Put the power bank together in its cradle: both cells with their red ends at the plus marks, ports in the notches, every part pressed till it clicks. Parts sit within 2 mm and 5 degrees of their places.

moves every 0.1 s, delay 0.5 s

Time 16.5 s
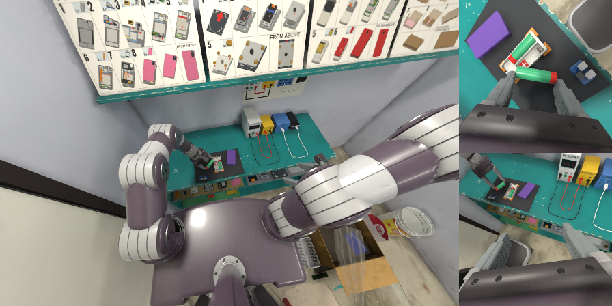C559 R567653316457573554576497565094e573544278 L464717362538592508426536443070e444603324

L512500500522551504500e508505495
L512501499522551504500
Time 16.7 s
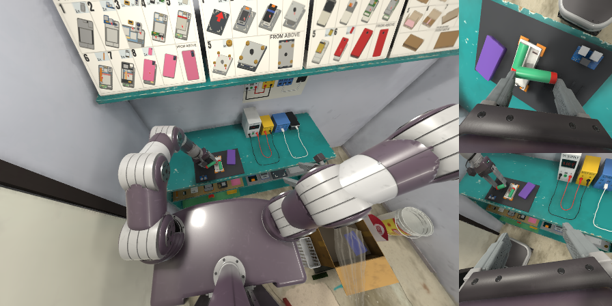C559 R567653316457573554576497565094e573544278 L467717362539592508410539480070e446604323

L511502499520548504500
L510502500518543504500
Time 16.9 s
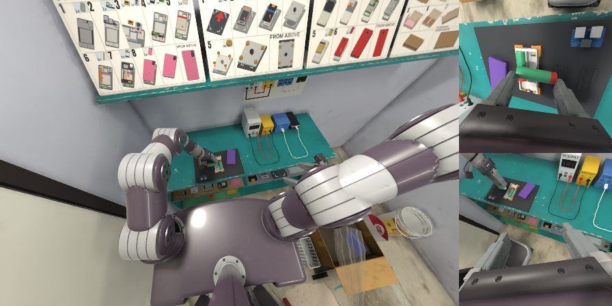C559 R567653316457573554576497565094e573544278 L470717362539592508409536520070e447605321

L508501500514532503500
L504501499509520501500
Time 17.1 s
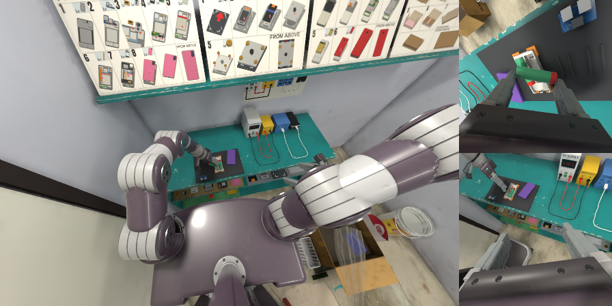C559 R567653317457573554576497565094e573544278 L472717362539592509422528557070e449606320

L501500499505510500500
hold
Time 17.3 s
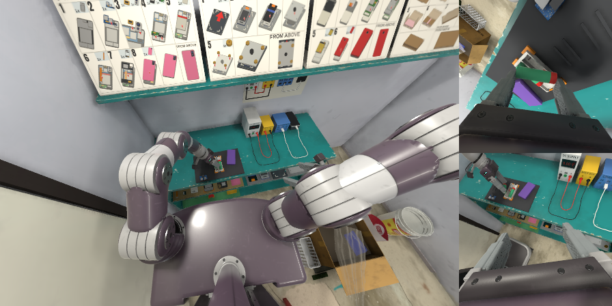C559 R567652316457573554576497565094e573544278 L475718362539592508447515583070e450608318

hold
L500499499500500500500
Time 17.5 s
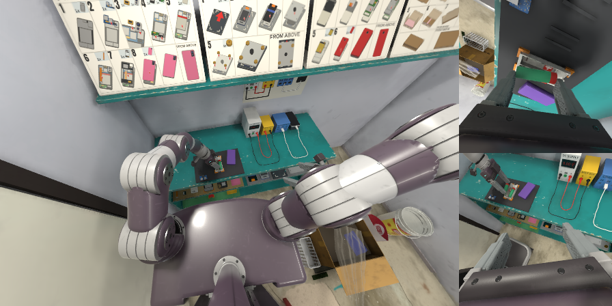C559 R567653316457573554576497565094e573544278 L477718362539592508469504595070e452609317

hold
L499501498
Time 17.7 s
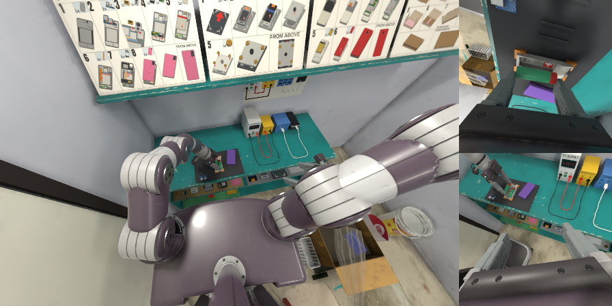C559 R567653316457573554576497565094e573544278 L477719362539592508478501597070e452610317

L499503498
L499506499
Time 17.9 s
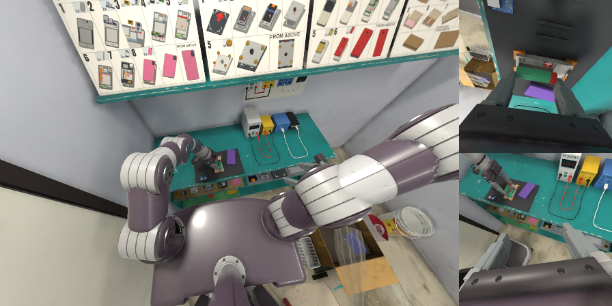C559 R567653316457573554576497565094e573544278 L477718362539592509478500598070e452610317

L499508499
L499508499
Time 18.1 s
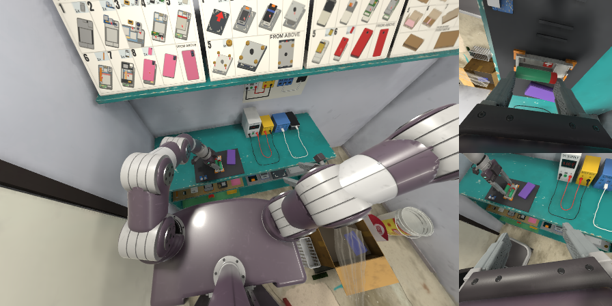C559 R567653316457573554576497565094e573544278 L477718362539592509478500598070e452610317

L499506499
L499505499
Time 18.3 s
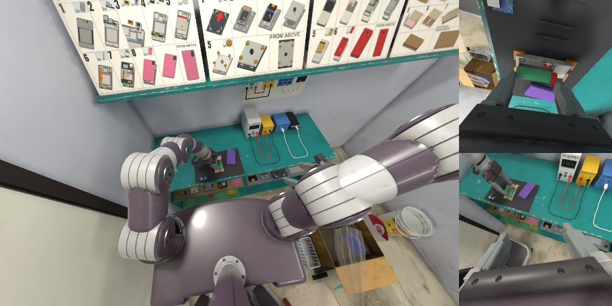C559 R567653316457573554576497565094e573544278 L477719362539592508478500598070e452611317

L499505498
L499505499
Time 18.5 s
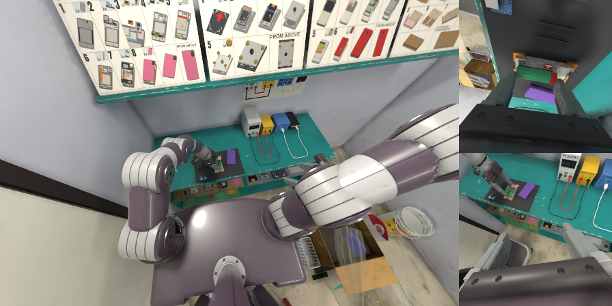C559 R567653316457573554576497565094e573544278 L477721362539592508478500598070e452612317

L499504499
hold
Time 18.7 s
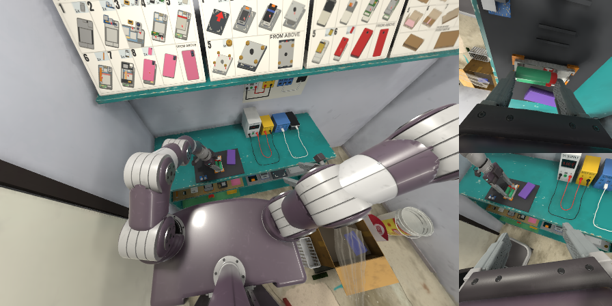C559 R567653316457573554576497565094e573544278 L477723362539592508478500598070e452614317

L499502499
hold
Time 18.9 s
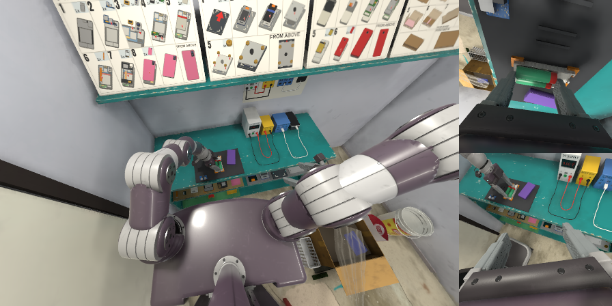C559 R567653316457573554576497565094e573544278 L477724362539592508478500598070e452615317

hold
L499501499
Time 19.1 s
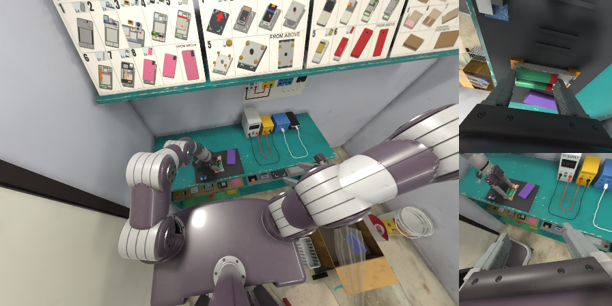C559 R567652317457573554576497565094e573544278 L477725362539592509478500598070e452616317

L499499499500501500514
L499499499500501500509
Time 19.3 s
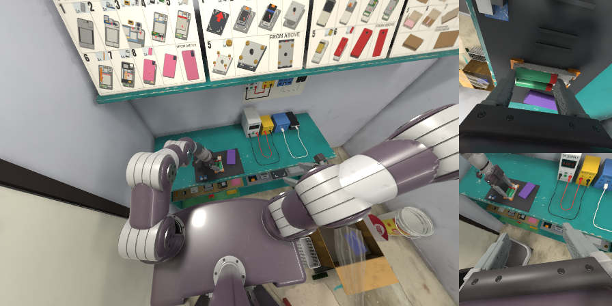C559 R567653317457573554576497565094e573544278 L477725363539592509478500598070e451616317

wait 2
L500498499
L500496499
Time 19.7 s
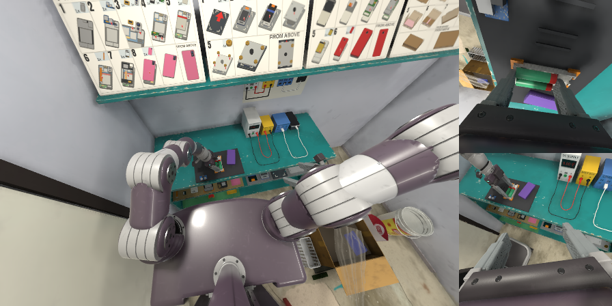C559 R567653317457573554576497565094e573544278 L477725362539592508479500598072e451616317

L500493499
L499488499499499500500
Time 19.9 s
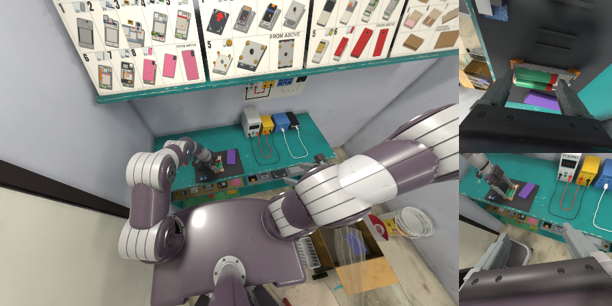C559 R567652316457573554576497565094e573544278 L477725362539592508479500598079e452616317

L497483497497496500466
L493483493490489499500
L488486490483481499500
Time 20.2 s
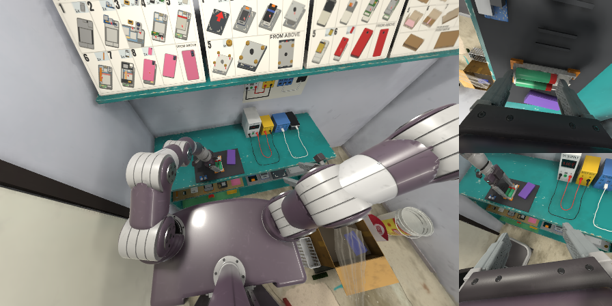C559 R567652316457573554576497565094e573544278 L477724362539592508479500598079e452615317

L482491486474472501500
L479494483468466504500
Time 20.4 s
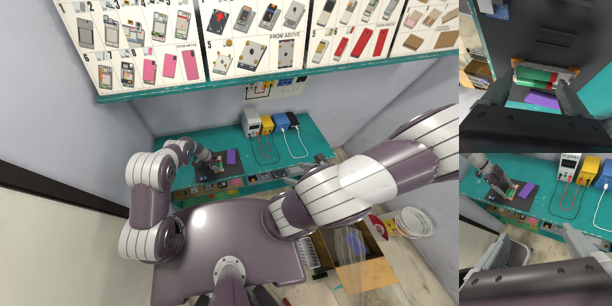C559 R567653316457573554576497565094e573544278 L477723362539592508479500598079e452613317

L477498481466462509500
L476500480467461515500
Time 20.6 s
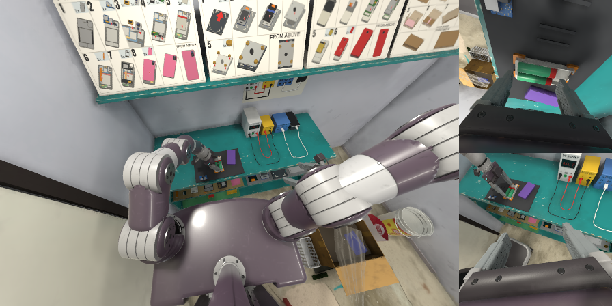C559 R567653316457573554576497565094e573544278 L476719362539592507475503597064e451609317

L476502479470460521500
L476503480474461525500
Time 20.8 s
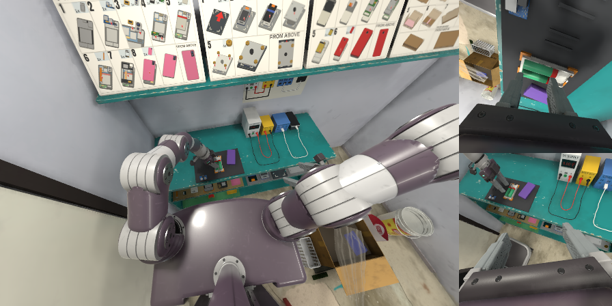C559 R567653317457573554576497565094e573544278 L474717360539592500460517590045e449607320

L477505481479463527500
L480507483484467526500
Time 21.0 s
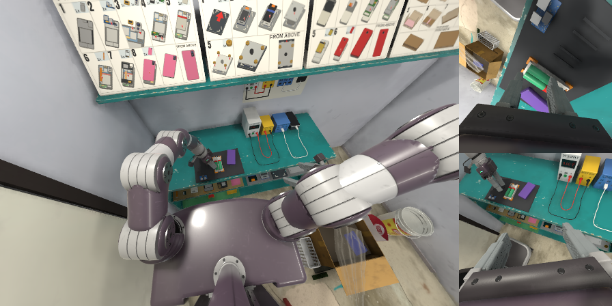C559 R567652316457573554576497565094e573544278 L469716356538592488438534571045e447607323

L485506487490476521500
L490504491495485515500
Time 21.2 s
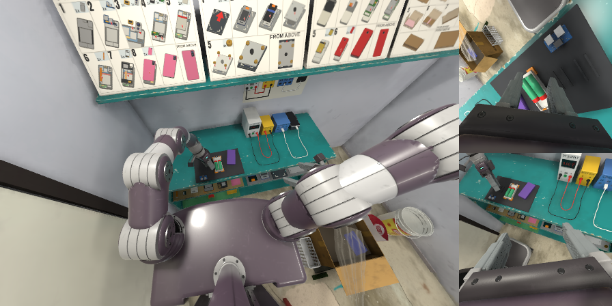C559 R567652316457573554576497565094e573544278 L465716352532592477418539542045e447607325

L495502495498493508500
hold
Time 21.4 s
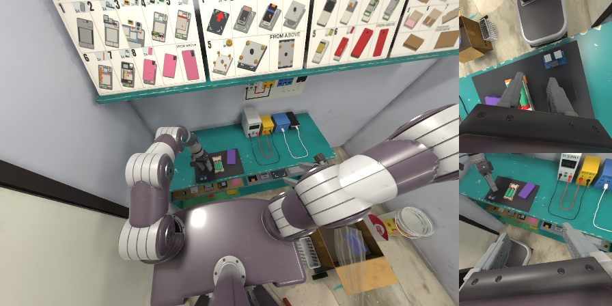C559 R567652316457573554576497565094e573544278 L460717348523592468404527511045e447608326

hold
L499503498500500500479
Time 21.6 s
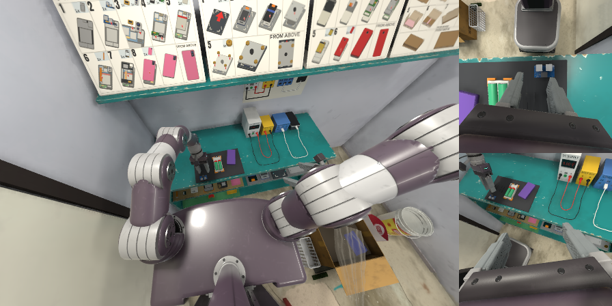C559 R567652316457573554576497565094e573544278 L456719345514592463401510487045e448610327

L500507496500499500500
L500512494
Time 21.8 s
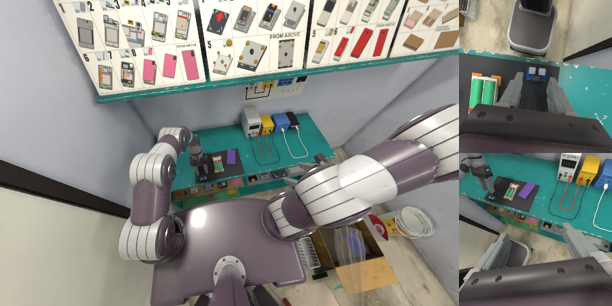C559 R567653316457573554576497565094e573544278 L454719344510592461402501478045e449610327

L501513493
L501512493
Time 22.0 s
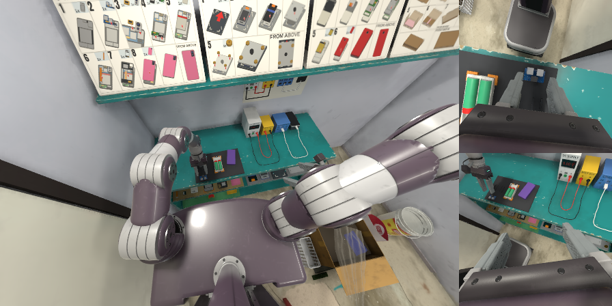C559 R567653316457573554576497565094e573544278 L454719344509592461403500477045e449610327

L501510494
L500507496
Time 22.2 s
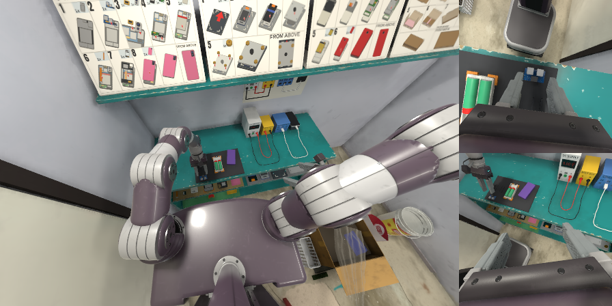C559 R567653316457573554576497565094e573544278 L454720343509592461403500477024e449611327

L499504497501500499477
hold
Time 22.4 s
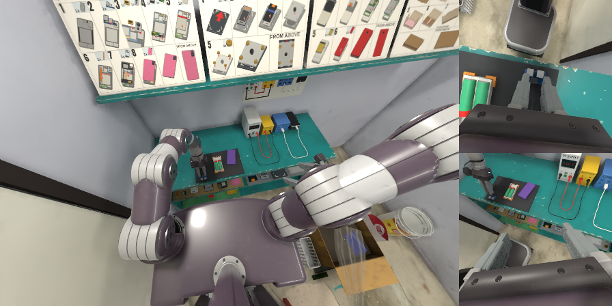C559 R567653316457573554576497565094e573544278 L455723342509592461403500476024e449613327

hold
hold
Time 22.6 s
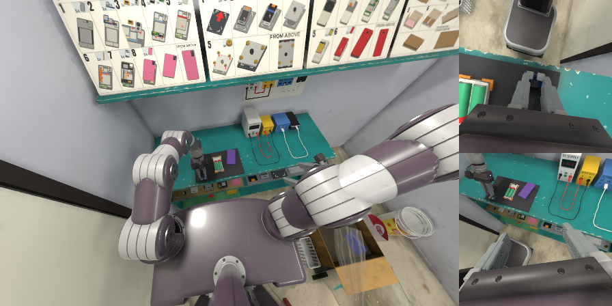C559 R567652316457573554576497565094e573544278 L455726341509592461403500477024e449615327

L500499499
L500497499
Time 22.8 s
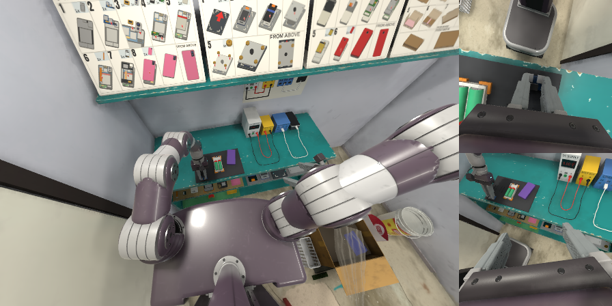C559 R567652316457573554576497565094e573544278 L455727341509592461403500477024e449616326

L500493499
L499487500500498500500
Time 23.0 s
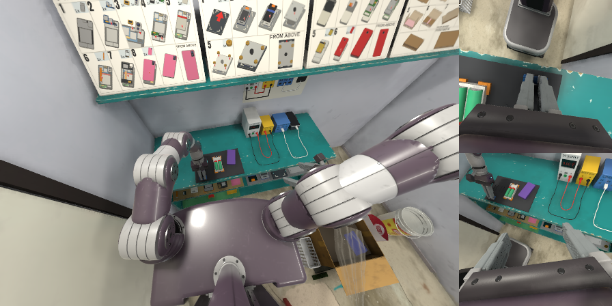C559 R567653316457573554576497565094e573544278 L455727340510592462403501476013e449616326

L500482501500495500500
L503483505500485500500
L506488509499473500500
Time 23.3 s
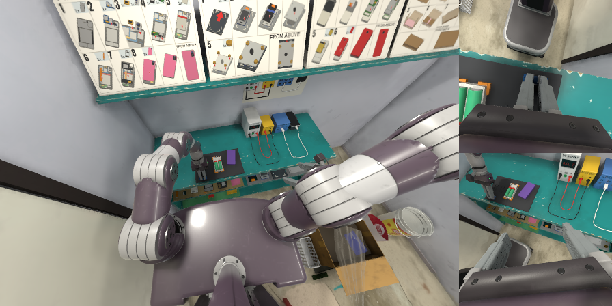C559 R567653316457573554576497565094e573544278 L455727340510592461403501476013e449615326

L508493514499460500500
L510496519500450500500
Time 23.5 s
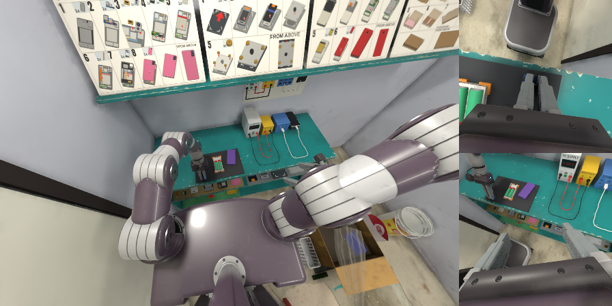C559 R567653316457573554576497565094e573544278 L455726340510592462403501476013e449613326

L511497521501445500500
L511497521501444500500
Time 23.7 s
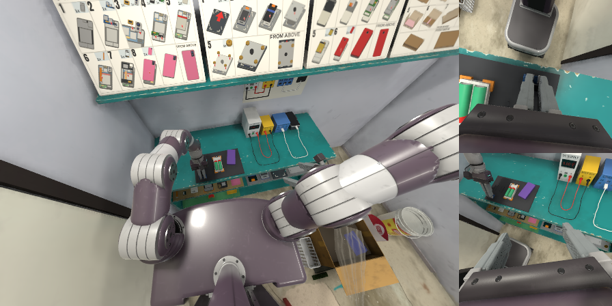C559 R567653316457573554576497565094e573544278 L455722341512592462404500471013e448610326

L511497520501444499500
L511498521501444499500
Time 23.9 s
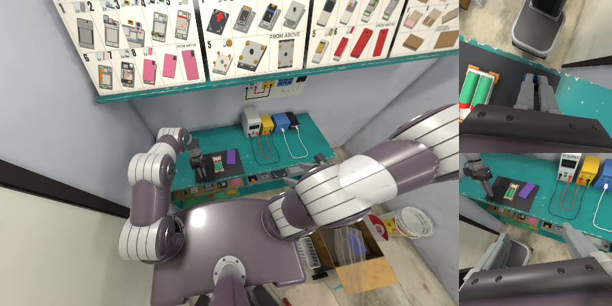C559 R567653317457573554576497565094e573544278 L457720344520592465413500450013e445609327

L511499521500444500500
L511500521500444501500
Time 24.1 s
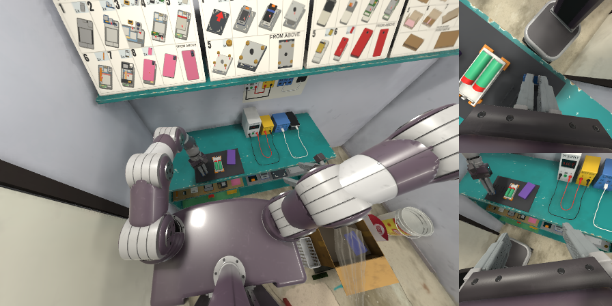C559 R567653316457573554576497565094e573544278 L459719348530592475437499422013e443607326

L511500520501444501500
L511500520501444501500
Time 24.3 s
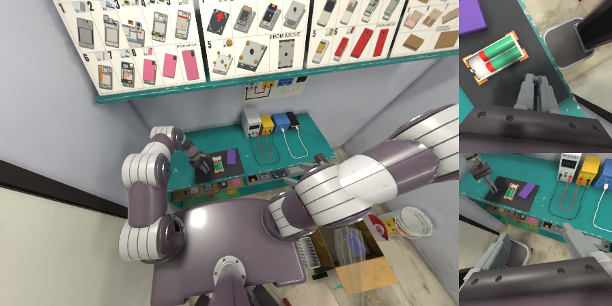C559 R567652316457573554576497565094e574544278 L462719352538592489473500404013e443605325

L511501520501444501500
L511502520501444501500
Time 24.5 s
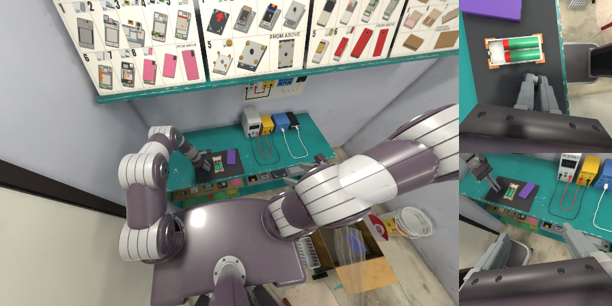C559 R567652316457573554576497565094e573544278 L464719357540592505512500401013e444604323

L511502518501447501500
L510501516500453500500
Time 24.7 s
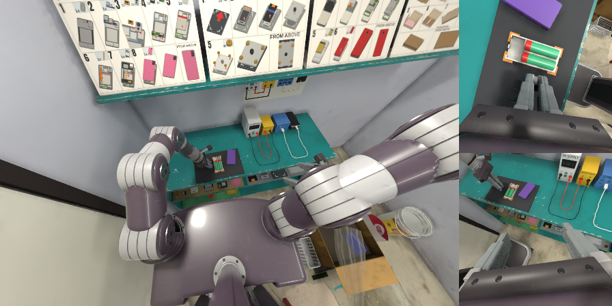C559 R567653316457573554576497565094e573544278 L467719361535592519550499414013e448603320

L508501511500465500500
L505500507501478501500
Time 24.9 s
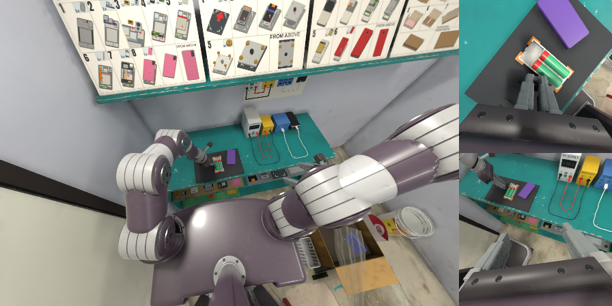C559 R567653317457573554576497565094e573544278 L469719366524592531580500440013e454604317

L502500503501489501500
hold
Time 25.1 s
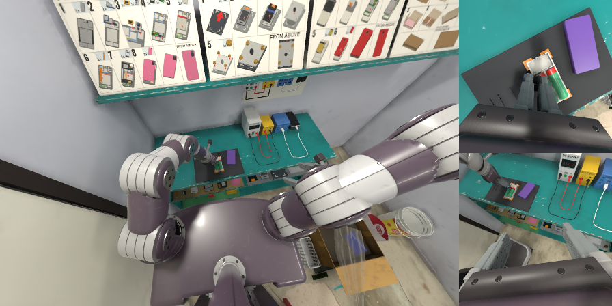C559 R567652317457573554576497565094e573544278 L471720371510592539597500476013e461608313

hold
hold
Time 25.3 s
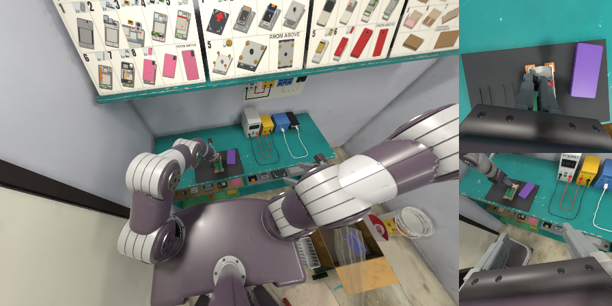C559 R567653317457573554576497565094e573544278 L473720374498592539600499507013e465611313

L500499501
L501500502
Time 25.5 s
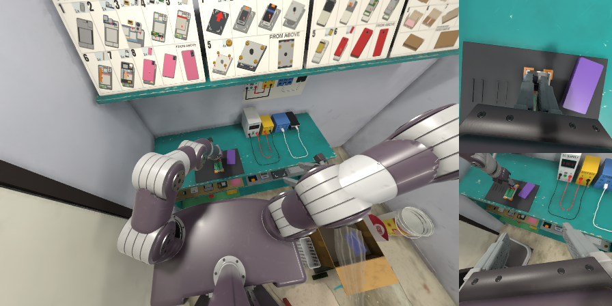C559 R567653316457573554576497565094e573544278 L474720375492592539598500520013e466612312

L502501502
L502503502
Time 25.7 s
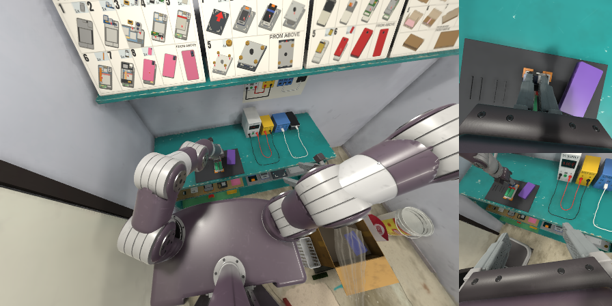C559 R567652316457573554576497565094e573544278 L474720375491592539598500521013e467613312

L500505500
L499507500
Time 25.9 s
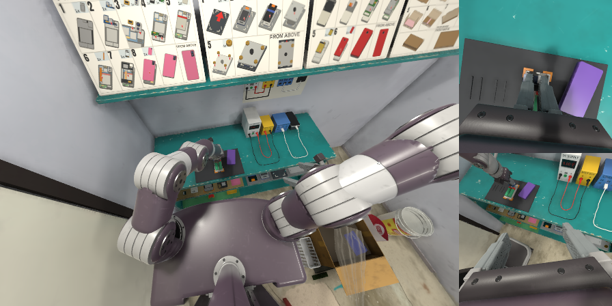C559 R567653316457573554576497565094e573544278 L475720375491592539598500521013e467613313

L499507499
L500507499
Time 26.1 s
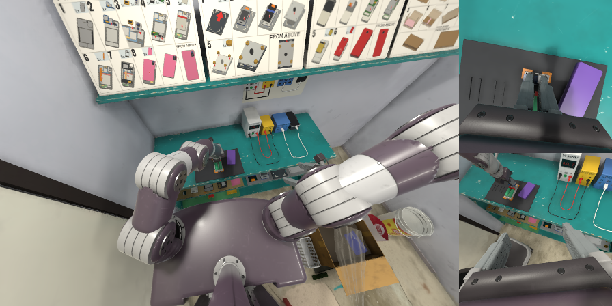C559 R567653316457573554576497565094e573544278 L475721376491592539598500521013e467613313

L500507499
L499506499
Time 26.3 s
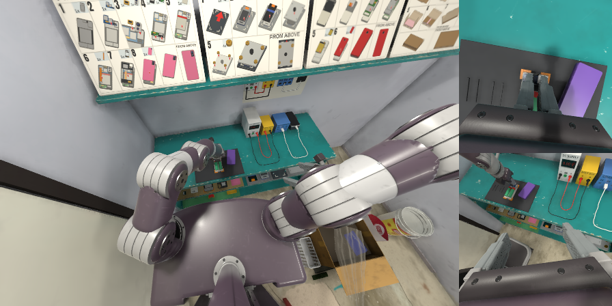C559 R567653316457573554576497565094e573544278 L475722376491592539598500521013e467614313

L499504499
L499504499
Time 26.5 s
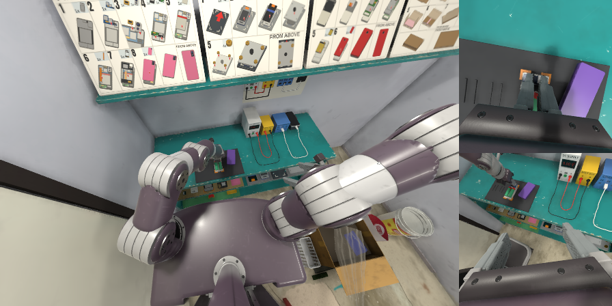C559 R567652316457573554576497565094e573544278 L475724377491592539598500521013e467616314

hold
hold
